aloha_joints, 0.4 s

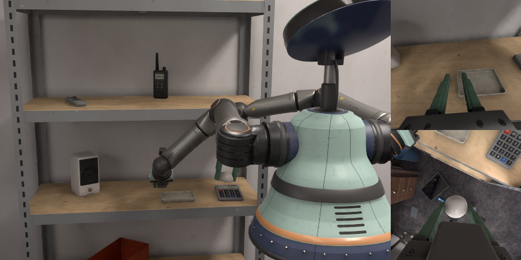R joints 108 -20 -113 56 -51 68 -134, 415 184 152, -6 20 -98, 34 -92 -20, 56. L joints 100 -7 137 88 149 54 -122, 617 397 65, 82 -1 -57, 0 -100 1, 28. Torso joints 374. Camera -1045 480 619, 97 -13 -20, -13 -99 1
[1.746, -0.126, 2.385, 1.544, 2.592, 0.942, -2.127, 0.35, 1.886, -0.347, -1.975, 0.973, -0.887, 1.185, -2.343, 0.70, 0.374]

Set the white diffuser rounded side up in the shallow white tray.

[1.705, -0.129, 2.378, 1.503, 2.616, 0.931, -2.120, 0.35, 1.886, -0.347, -1.975, 0.973, -0.886, 1.186, -2.344, 0.67, 0.374]
